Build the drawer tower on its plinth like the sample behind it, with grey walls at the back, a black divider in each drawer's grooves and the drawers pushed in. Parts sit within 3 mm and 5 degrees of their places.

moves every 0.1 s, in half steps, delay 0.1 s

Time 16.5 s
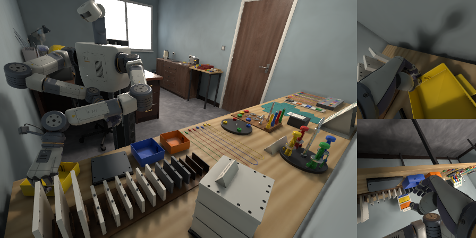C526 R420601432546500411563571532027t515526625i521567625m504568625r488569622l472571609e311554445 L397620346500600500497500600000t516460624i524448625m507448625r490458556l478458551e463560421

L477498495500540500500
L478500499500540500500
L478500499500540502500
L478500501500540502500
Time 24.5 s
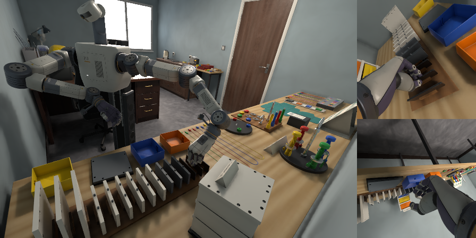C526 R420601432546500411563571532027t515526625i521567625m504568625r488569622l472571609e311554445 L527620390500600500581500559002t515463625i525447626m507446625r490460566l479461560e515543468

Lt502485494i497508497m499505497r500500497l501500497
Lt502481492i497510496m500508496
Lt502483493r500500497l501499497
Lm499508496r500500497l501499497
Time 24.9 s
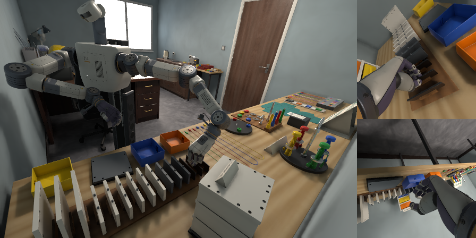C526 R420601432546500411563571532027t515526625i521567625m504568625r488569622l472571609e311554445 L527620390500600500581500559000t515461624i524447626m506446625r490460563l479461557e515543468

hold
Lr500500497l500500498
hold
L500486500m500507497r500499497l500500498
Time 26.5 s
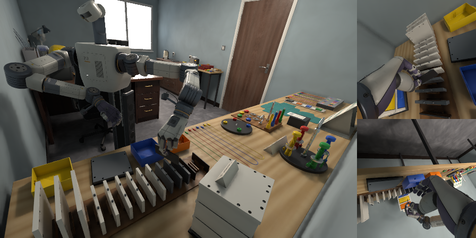C526 R420601432546500411563571532027t515526625i521567625m504568625r488569622l472571609e311554445 L493592370500600499553500585000t515461624i524448626m506447625r490458556l478459551e516538470

L392488468498458500500
L394492470498458502500
L394494472498458500500
L392496474498458500500e459526428
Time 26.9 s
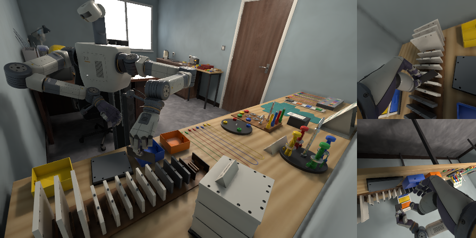C526 R420601432546500411563571532027t515526625i521567625m504568625r488569622l472571609e311554445 L471589363501600498527502596000t515461624i524448626m506447625r490458556l478459551e512542462

L391498476498458500500e451526423
L391502478498458500500e442524420
L391506480500460500500
L391506480500460500500
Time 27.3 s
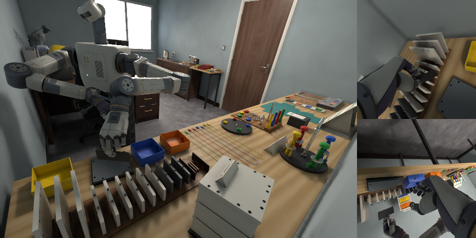C526 R420601432546500411563571532027t515526625i521567625m504568625r488569622l472571609e311554445 L448589358501600497497503600000t515461624i524448626m506447625r490458556l478459551e502548447

L389510483498458500500
L388512487498458500500
L386516491500460500500
L387520495500462500500e384516437
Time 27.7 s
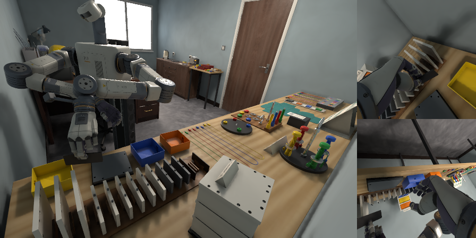C526 R420601432546500411563571532027t515526625i521567625m504568625r488569622l472571609e311554445 L425590355502600497468504595000t515461624i524448626m506447625r490458556l478459551e483554429

L387526499498464500500e381512447
L392534510498468498500
L400546526500476500500
L427552535500484500500
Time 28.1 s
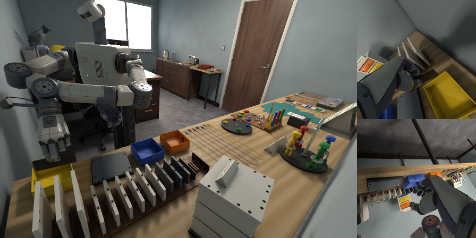C526 R420601432546500411563571532027t515526625i521567625m504568625r488569622l472571609e311554445 L401596355503600497445504583000t515461624i524448626m506447625r490458556l478459551e459558418

L466554534
L491542525
L502522514
hold
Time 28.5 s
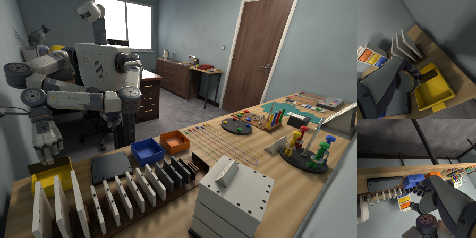C526 R420601432546500411563571532027t515526625i521567625m504568625r488569622l472571609e311554445 L392606362503600497439504579000t515461624i524448626m506447625r490458556l478459551e450564418

hold
Lt501484494m499508496r500499499
hold
hold
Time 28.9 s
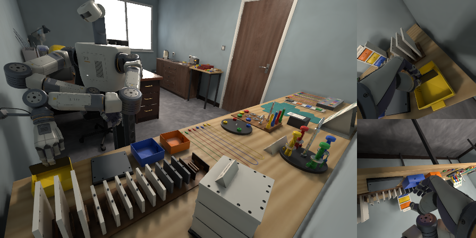C526 R420601432546500411563571532027t515526625i521567625m504568625r488569622l472571609e311554445 L392607362503600497439504579000t515461624i524448626m506447625r490457556l478458551e451565418

hold
L498508498496496496500
L496514498493494495500
L496520498496496496500
L500520498498498498500
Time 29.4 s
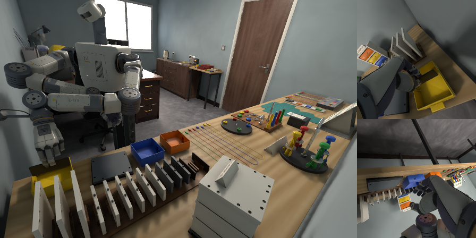C526 R420601432546500411563571532027t515526625i521567625m504568625r488569622l472571609e311554445 L391608362505600494437507578000t514461624i524448626m506447625r490457556l478458551e449566418

L500526500
L500530502
L500534500e498508502
L500534500
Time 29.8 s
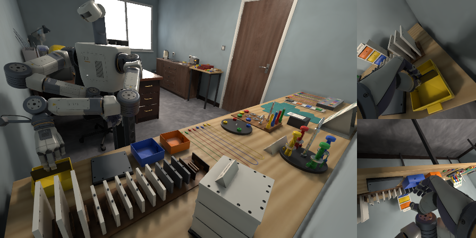C526 R420601432546500411563571532027t515526625i521567625m504568625r488569622l472571609e311554445 L391613362506600494437509577000t514461624i524448626m506447625r490457556l478458551e449568419

L500532500
L500530500
L500520500
hold
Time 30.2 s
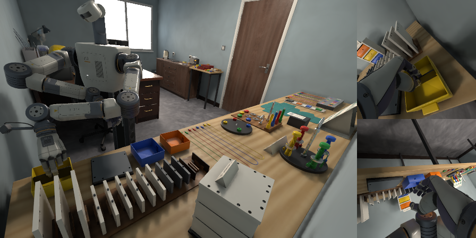C526 R420601432546500411563571532027t515526625i521567625m504568625r488569622l472571609e311554445 L391620362506600494437509577000t514461624i524448626m506447625r490457556l478458551e448570420

hold
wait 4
Lt501492497i499505498m500504498
Lt501500500i500501500m500501500
Lt500502500i500498500m500498500
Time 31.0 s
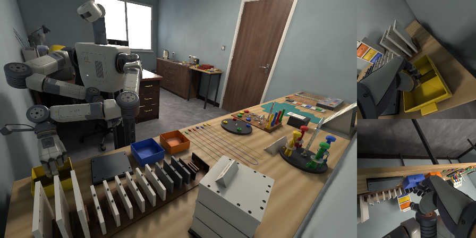C526 R420601432546500411563571532027t515526625i521567625m504568625r488569622l472571609e311554445 L391621362506600494437509577000t514461624i524448626m506447625r490457556l478458551e448571420

Lt500504500i500495500m500495500
Lt500507500i500489500m500491500r500501502l500501501
Lt500507500r500502506l501503503
Lt500503500i500494499r500501504l501502505
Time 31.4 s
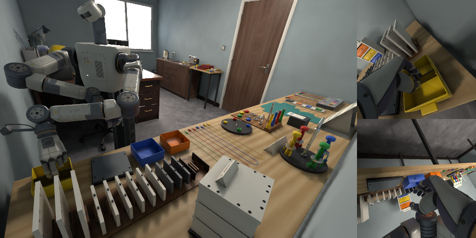C526 R420601432546500411563571532027t515526625i521567625m504568625r488569622l472571609e311554445 L391621362506600494437509577009t514466624i524443626m506442625r490457556l478459551e448571420

Li500499499r500503504
Lr500501505l500500502
Ll500500502
L500488500
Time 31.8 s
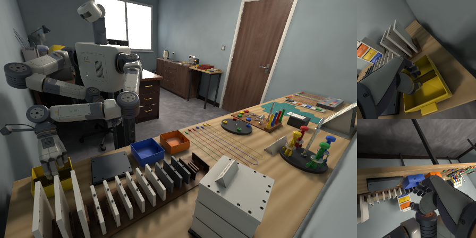C526 R420601432546500411563571532027t515526625i521567625m504568625r488569622l472571609e311554445 L391621362506600494437509577017t515469624i524437625m506437625r490461562l479461556e448571420

L500466500r500500502l500500502
L510444499500504500500
L530432501500510500500r500500501l501500502
L553432502502520500500e571462504
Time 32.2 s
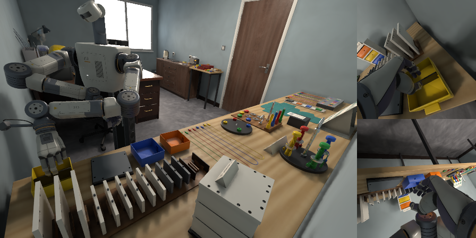C526 R420601432546500411563571532027t515526625i521567625m504568625r488569622l472571609e311554445 L392615362506600493438509578017t515469624i524437625m506437625r490460566l478461558e449568419

L569442502502530500500e594460515
L577452501502538500500e604464526
L579462501502538500500e603468536
L579468501504538500500
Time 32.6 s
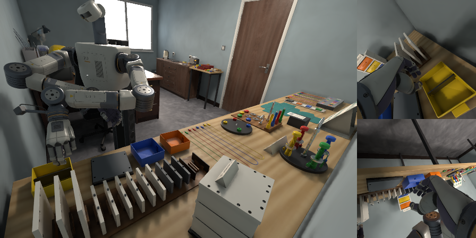C526 R420601432546500411563571532027t515526625i521567625m504568625r488569622l472571609e311554445 L405602362504600493454508588017t515469624i524437625m506437625r490460566l479461559e467561422

L577472501504538500500
L577474501502538500500
L579476501502538502500
L579478501502538502500
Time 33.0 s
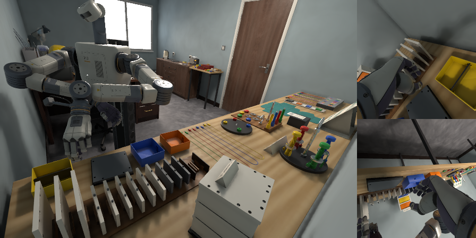C526 R420601432546500411563571532027t515526625i521567625m504568625r488569622l472571609e311554445 L421596362503600494480506598017t515469624i524437625m506437625r490460566l479461559e486555432

L577482501502538500500
L579484501502538500500
L579486501504538500500
L579486501502538500500
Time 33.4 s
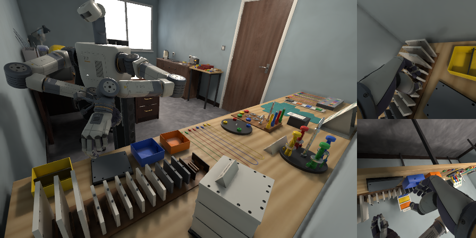C526 R420601432546500411563571532027t515526625i521567625m504568625r488569622l472571609e311554445 L437592362502600495508505600017t515469624i524437625m506437625r490460566l479461559e501549445

L579488501502538500500
L581492501502538500500
L583494501502540500500
L583496501502540500500
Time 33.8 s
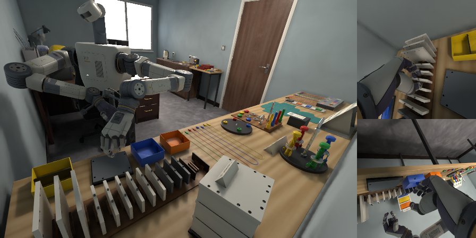C526 R420601432546500411563571532027t515526625i521567625m504568625r488569622l472571609e311554445 L454590362501600497534503594017t515469624i524437625m506437625r490460566l479461559e508545455

L585498500502538500500
L585502500502538500500
L585506500502538500500
L589514502502540500500
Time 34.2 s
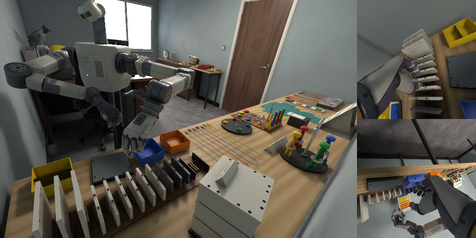C526 R420601432546500411563571532027t515526625i521567625m504568625r488569622l472571609e311554445 L471589363500600498558502581017t515469624i524437625m506437625r490460566l479461559e511543460

L593524501502540500500
L591544502502532500500
L583562501502522498500e485516474
L561572501502514498500e485514476
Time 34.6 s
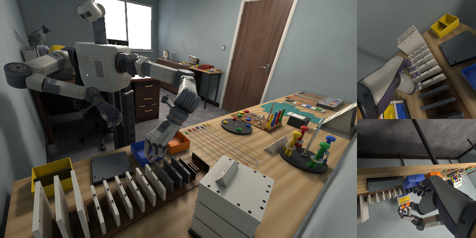C526 R420601432546500411563571532027t515526625i521567625m504568625r488569622l472571609e311554445 L490594363499600500577501563017t515469624i524437625m506437625r490460566l479461559e509545457

L532568498e486518485
L512552501
L502526502
hold
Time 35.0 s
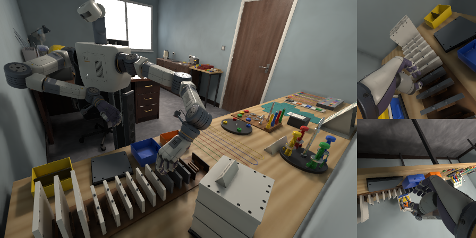C526 R420601432546500411563571532027t515526625i521567625m504568625r488569622l472571609e311554445 L498608363500600500581500558017t515469624i524437625m506437625r490460566l479461559e507549453

hold
hold
hold
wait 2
L498512498
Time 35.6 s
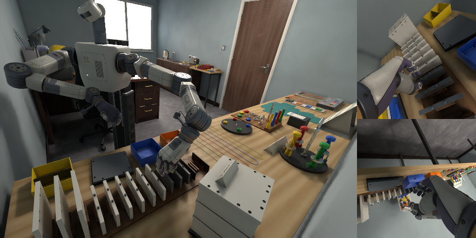C526 R420601432546500411563571532027t515526625i521567625m504568625r488569622l472571609e311554446 L498608363500600500581500559017t515469624i524437625m506437625r490460566l479461559e507549453

L496524498498498500500
L496532498
L500530500
L500522500
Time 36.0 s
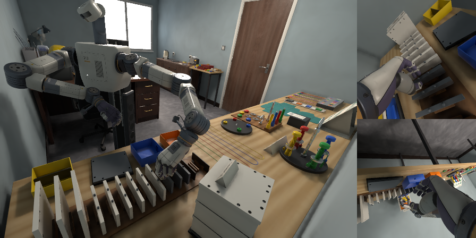C526 R420601432546500411563571532027t515526625i521567625m504568625r488569622l472571609e311554445 L498613363500600500581500559017t515469624i524437625m506437625r490460566l479461559e506550453

hold
hold
hold
Lt501494501i497506500m498506500
hold
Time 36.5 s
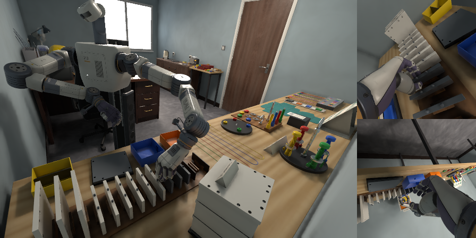C526 R420601432546500411563571532027t515526625i521567625m504568625r488569622l472571609e311554445 L498615363500600499580500559017t515469624i524437625m506437625r490460566l479461559e506551453

Lt501495500i498506500
Li499502501
Lt500497498i500502500m500502499
Lt500495498i499503499m500503499
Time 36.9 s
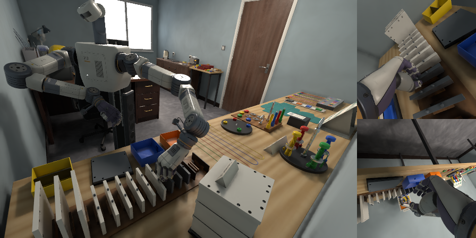C526 R420601432546500411563571532027t515526625i521567625m504568625r488569622l472571609e311554445 L498615363500600499580500559008t515465625i521442626m504442626r490460566l479461559e506551453

Lt500494498i500504499
Lt501493499i499504499m500504499
Lt501491498i500504498
Lt501490498i500503498
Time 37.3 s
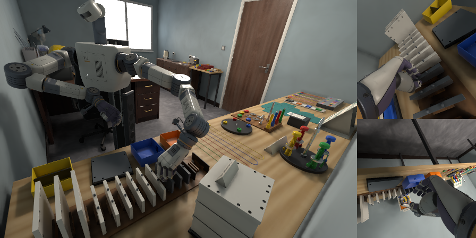C526 R420601432546500411563571532027t515526625i521567625m504568625r488569622l472571609e311554445 L498615363500600499580500559007t515465624i521443626m504443625r490460566l479461559e506551453

hold
hold
L500474500
L498446500
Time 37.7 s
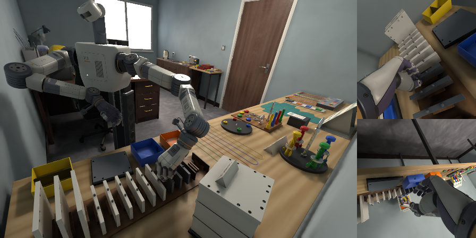C526 R420601432546500411563571532027t515526625i521567625m504568625r488569622l472571609e311554446 L498615363500600499581500559006t515463625i521442625m504443626r490460566l479461559e506551453

L492424501500494500500
L482418504500486500500
L470430505500474500500
L463452508500466500500
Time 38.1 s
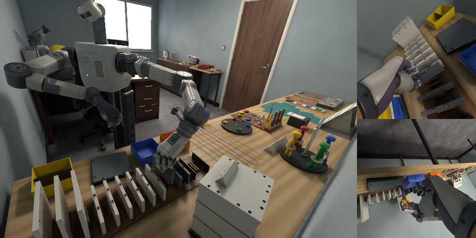C526 R420601432546500411563571532027t515526625i521567625m504568625r488569622l472571609e311554445 L496602363500600499578500563006t516463625i521442625m504443626r490460566l479461559e509547456

L459472509500464500500
L459482509500462502500
L459488509500462502500
L461492509500462502500
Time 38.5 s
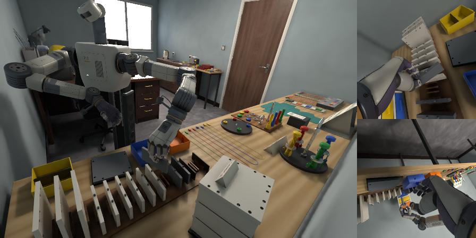C526 R420601432546500411563571532027t515526625i521567625m504568625r488569622l472571609e311554445 L488594365500600499560500580006t516463625i521442625m504443626r490460566l479461559e513542464

L459494509500462500500
L459496509502462500500
L459498507500462502500
L459502507500460502500
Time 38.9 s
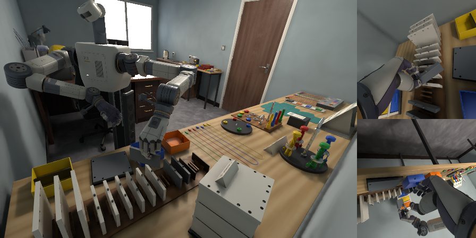C526 R420601432546500411563571532027t515526625i521567625m504568625r488569622l472571609e311554445 L480593367501600500536500593006t516463625i521442625m504443626r490460566l479461559e514540467

L459504509500462500500
L457506509500462500500
L457508509500460500500
L457510509500460500500
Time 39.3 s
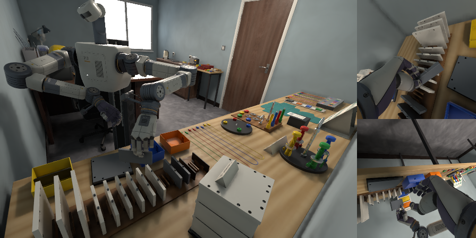C526 R420601432546500411563571532027t515526625i521567625m504568625r488569622l472571609e311554445 L471594368500600500510500600006t516463625i521442625m504443626r490460566l479461559e514541465

L457510507500462500500
L457514507502462500500
L455516509502462500500e477514456
L453520509500462500500e475516457
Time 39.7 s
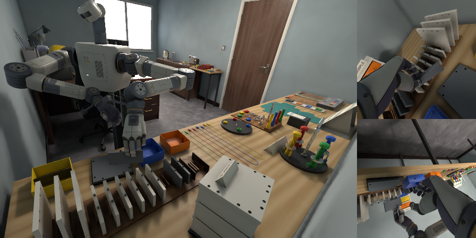C526 R420601432546500411563571532027t515526625i521567625m504568625r488569622l472571609e311554445 L462596370500600500481500598006t516463625i521442625m504443626r490460566l479461559e511545459

L447528510498462500500
L445542512500466500500
L459552509502478500500
L476552505
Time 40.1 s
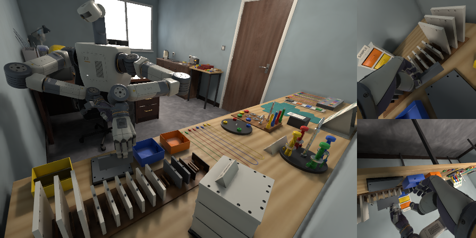C526 R420601432546500411563571532027t515526625i521567625m504568625r488569622l472571609e311554445 L451602373500600500456501590006t516463625i521442625m504443626r490460566l479461559e504550450

L492534503
hold
L500500500
hold
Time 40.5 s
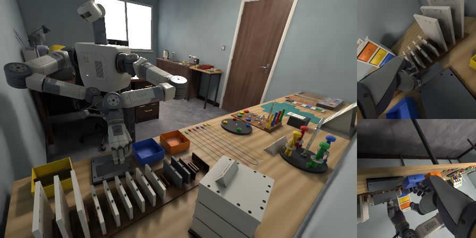C526 R420601432546500411563571532027t515526625i521567625m504568625r488569622l472571609e311554445 L448609373500600500453500588006t516463625i521442625m504443626r490460566l479461559e502553447

hold
hold
hold
L498506498500506502500
L496514496500512502500
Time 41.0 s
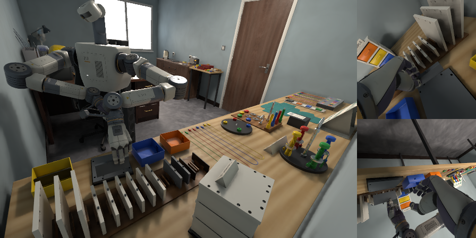C526 R420601432546500411563571532027t515526625i521567625m504568625r488569622l472571609e311554445 L448609373500600500453500588006t516463625i521442625m504443626r490460566l479461559e502553447

L498516498500510500500
L500512498500506500500
L500510498
L500512500500502500500
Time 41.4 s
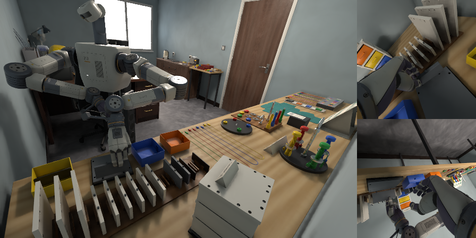C526 R420601432546500411563571532027t515526625i521567625m504568625r488569622l472571609e311554445 L448612372500600501459499591006t516463625i521442625m504443626r490460566l479461559e502553448

L498512502
L500512500
L500508500
L500504500
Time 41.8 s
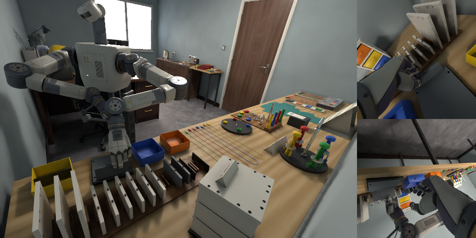C526 R420601432546500411563571532027t515526625i521567625m504568625r488569622l472571609e311554445 L448614373500600501460499592006t516463625i521442625m504443626r490460566l479461559e502554448

hold
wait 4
Lt499500500i500501500m500500499
Lt500499500i500501500m500501500
Lt500502500i500498500m500498500
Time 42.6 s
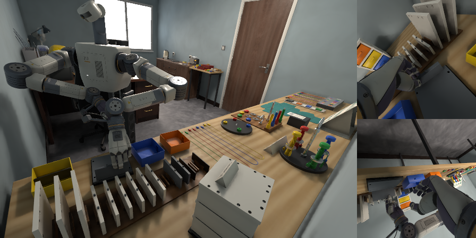C526 R420601432546500411563571532027t515526625i521567625m504568625r488569622l472571609e311554445 L448615373500600501460499592006t515463625i521441625m504443626r490460566l479461559e502554448

L500496500t500504500i500496500m499496500
L500478500t500504500i499495500m499495500
L500456498500502500500t500504500i500497500m500496500
L503446490500510500500i501500500m502498500
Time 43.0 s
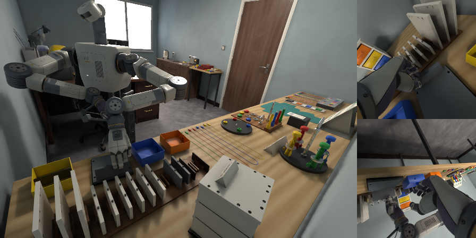C526 R420601432546500411563571532027t515526625i521567625m504568625r488569622l472571609e311554445 L448613373500600501460499592014t515467625i521438626m503439626r490460566l479461559e502554448

L506446479500520500500i502501500
L507460471500530500500i502501500m502500500
L508474469500536500500
L508484469500538500500i501500500
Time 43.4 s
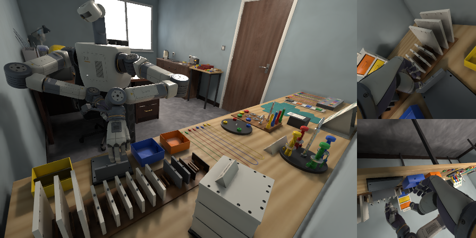C526 R420601432546500411563571532027t515526625i521567625m504568625r488569622l472571609e311554445 L448603369500600501472499596017t515469625i523437626m505437626r490460566l479461559e504551449

L508488469500538500500
L506492469498538502500
L508492467498538502500
L508494467500538500500m501500500
